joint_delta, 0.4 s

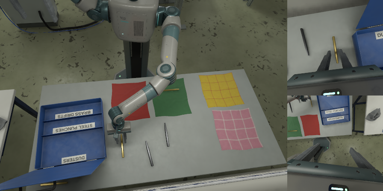R joints -10 140 42 86 -39 111 -150, 433 -369 1490, 0 0 -100, 0 -100 0, 128. L joints 90 4 -105 55 82 -70 68, 819 22 955, 30 7 -95, 23 -97 0, 36. Torso joints 760. Base. Camera 1045 143 2045, -45 -2 -89, -11 99 4

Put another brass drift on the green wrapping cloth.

L496494499486497504494500 B500500500
